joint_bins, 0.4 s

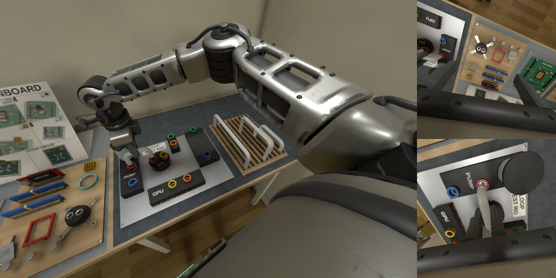R joints 97 7 -108 76 -78 75 -16, 477 4 105, -1 0 -100, 99 -14 -1, 15. L joints 118 56 -95 109 -69 102 -125, 389 238 294, 0 0 -100, 0 100 0, 110. Torso joints 426. Base. Head -33 47. Camera 107 -43 471, 57 -37 -73, -54 -84 0

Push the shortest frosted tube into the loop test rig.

119 126 125 123 124 122 126 0 128 128 128 128 128 128 128 255 128 128 128 128 128 128
